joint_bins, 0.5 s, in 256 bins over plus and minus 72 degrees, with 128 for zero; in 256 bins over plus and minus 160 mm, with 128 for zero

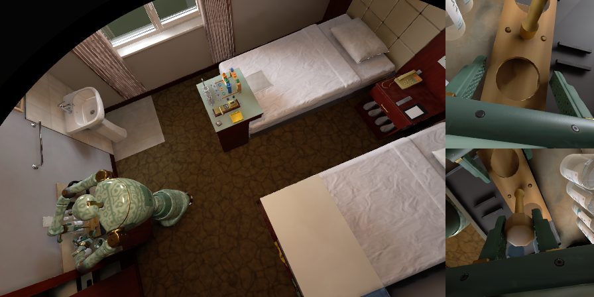R joints 93 6 -94 64 122 -102 -165, 545 -18 213, 1 1 -100, 96 -26 1, 33. L joints 88 18 -130 61 -21 44 -111, 546 44 80, -1 -70 -71, -100 1 0, 86. Torso joints 377. Base. Camera -853 424 1810, -3 -33 -94, -91 40 -11

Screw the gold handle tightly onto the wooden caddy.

131 128 123 128 130 132 162 50 128 128 128 128 128 128 128 164 128 128 128 128
